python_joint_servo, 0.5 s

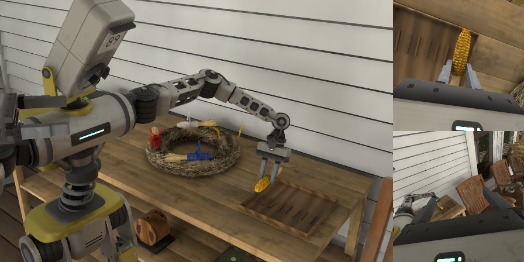R joints 59 45 14 125 -74 82 12, 337 -192 581, 48 87 -7, 87 -48 -4, 110. L joints 78 95 -105 70 -57 73 -115, 283 577 88, 6 -38 -92, -99 -17 0, 31. Torso joints 472. Base. Camera 986 -526 864, -63 66 -42, 73 69 0
right.servo_j([1.027, 0.778, 0.245, 2.177, -1.298, 1.438, 0.216])
right.gripper.move(0.110)
left.servo_j([1.357, 1.650, -1.838, 1.229, -0.987, 1.273, -2.013])
left.gripper.move(0.031)
torso.move(0.472)
base.move(0.000, 0.000, 0.000)

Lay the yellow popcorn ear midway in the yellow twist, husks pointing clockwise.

right.servo_j([1.029, 0.778, 0.244, 2.176, -1.298, 1.439, 0.217])
left.servo_j([1.435, 1.798, -1.810, 1.381, -1.036, 1.202, -1.617])
left.gripper.move(0.020)
